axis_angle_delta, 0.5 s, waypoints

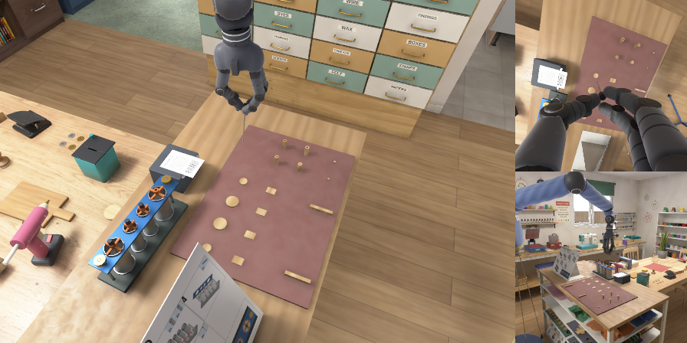R 840 -292 333, -4 -7 -100, -84 -54 7, 0, tips 0 -12 176, 15 13 179, -15 6 177. Base. Camera 366 212 909, 41 -49 -77, -75 -66 2

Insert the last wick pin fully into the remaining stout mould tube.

position: 6.5 18.9 3.3; rotation: 0.00 -0.01 1.00 14.0; gripper: 0.0; thumb: 0.0 0.4 -0.2; index: 0.0 -0.6 -0.2; middle: 0.0 0.1 0.0
base: 0.0 0.0 0.0
